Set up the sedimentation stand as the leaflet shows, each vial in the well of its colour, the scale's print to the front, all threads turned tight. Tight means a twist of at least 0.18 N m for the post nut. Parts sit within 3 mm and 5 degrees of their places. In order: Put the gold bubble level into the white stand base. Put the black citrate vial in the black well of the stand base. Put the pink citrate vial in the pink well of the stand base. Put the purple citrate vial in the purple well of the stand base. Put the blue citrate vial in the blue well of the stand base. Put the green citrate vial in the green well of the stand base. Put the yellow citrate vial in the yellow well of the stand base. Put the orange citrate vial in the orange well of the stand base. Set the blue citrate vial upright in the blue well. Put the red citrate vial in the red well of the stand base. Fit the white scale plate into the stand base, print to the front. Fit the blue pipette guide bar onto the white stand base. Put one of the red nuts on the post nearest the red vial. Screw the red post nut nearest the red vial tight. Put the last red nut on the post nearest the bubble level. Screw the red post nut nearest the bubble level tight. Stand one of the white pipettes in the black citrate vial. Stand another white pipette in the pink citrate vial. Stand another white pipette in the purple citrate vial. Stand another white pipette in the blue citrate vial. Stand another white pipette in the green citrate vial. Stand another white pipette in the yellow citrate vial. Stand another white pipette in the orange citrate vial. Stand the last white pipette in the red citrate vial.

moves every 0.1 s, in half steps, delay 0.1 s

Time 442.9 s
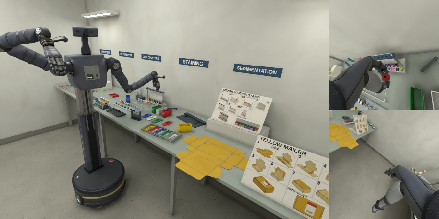C521 R352544510500600500572500431096t515488623i521606624m504606625r487607622l472604602e256511541 L483634757500600500484500401018t515470624i524437625m506437625r490457556l478459551e409621714

L545494562500488500500
L552494572500482500500
L552494574500478500500
L544496565500480498500
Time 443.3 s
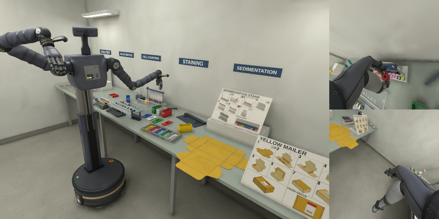C521 R352544510500600500572500431096t515488623i521606624m504606625r487607622l472604602e256511541 L494632772499600499496499400018t515470624i524437625m506437625r490457556l478459551e423611718

L532500549500486498500
L516510529
L507516511502498500500
L500514502
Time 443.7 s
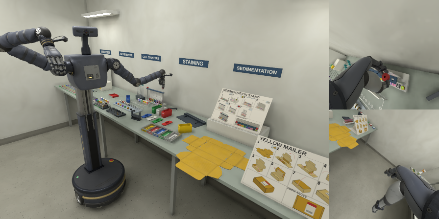C521 R352544510500600500572500431096t515488623i521606624m504606625r487607622l472604602e256511541 L498634779500600499503499400018t515470624i524437625m506437625r490457556l478459551e428605719

L500506500
hold
hold
hold
hold
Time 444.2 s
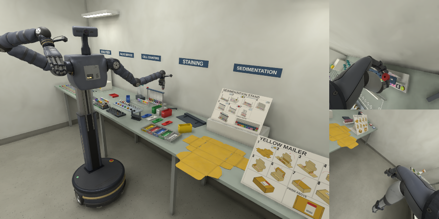C521 R352544510500600500572500431096t515488623i521606624m504606625r487607622l472604602e256511541 L498635779500600499503499400018t515470624i524437625m506437625r490457556l478459551e428605719

Lt502489498i499505499
hold
hold
L500510500
L500518500
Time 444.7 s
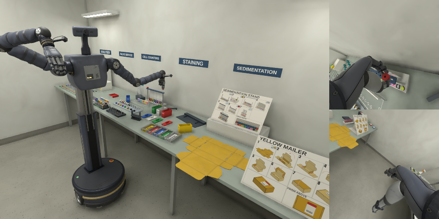C521 R352544510500600500572500431096t515488623i521606624m504606625r487607622l472604602e256511541 L498635779500600500503500400018t516470625i524437626m506437625r490457556l478459551e428606719

L498524500
L498520500e492504503
L498514500
L500504500
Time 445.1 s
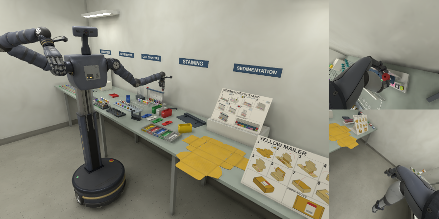C521 R352544510500600500572500431096t515488623i521606624m504606625r487607622l472604602e256511541 L498640779500600500503500400018t516470625i524437626m506437625r490457556l478459551e427606719

hold
hold
L500500500502500498500
L502502500
